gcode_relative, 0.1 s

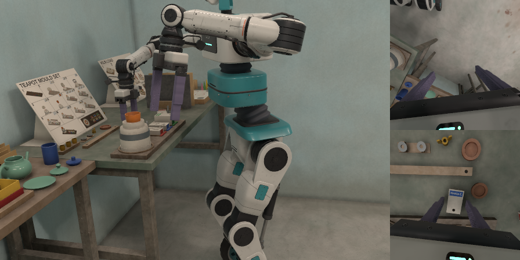R 462 -216 32, 0 0 -100, -60 -80 0, 68. L 406 421 233, 20 6 -98, -26 97 0, 128. Base. Camera 571 1492 496, -22 -93 -29, -97 24 -6

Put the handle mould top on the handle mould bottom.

T1 G91 G1 X0.0 Y0.0 Z-4.4
